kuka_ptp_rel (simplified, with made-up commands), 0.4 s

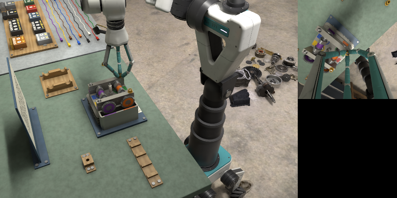R joints 109 60 -92 126 -77 95 64, 364 -188 131, 0 0 -100, -100 -3 0, 8, tips 0 -10 199, 9 6 199, -9 5 199. Torso joints 321. Camera 760 571 777, -42 -60 -68, -82 57 0

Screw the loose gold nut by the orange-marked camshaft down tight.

PTP_REL {A1 1.64, A2 -0.19, A3 -2.53, A4 -0.12, A5 0.16, A6 -1.25, A7 47.32}
GRIP(0.0)
SET_thumb({thumb_x 0.0, thumb_y -4.9, thumb_z 2.0})
SET_index({index_x 4.0, index_y 3.2, index_z 3.0})
SET_middle({middle_x -5.0, middle_y 3.1, middle_z 3.0})
SET_torso({t1 1.7})
